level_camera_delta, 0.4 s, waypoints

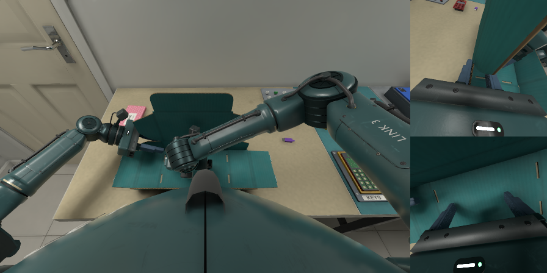R -49 519 282, 1 93 38, 100 0 -2, 110. L -150 474 335, 89 45 4, 1 5 -100, 30. Base. Head 0 52. Camera 536, 0 79 62, 100 0 0

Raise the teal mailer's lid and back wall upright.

R502513502499500500501 L505508509494501503480 B500500500 E500500
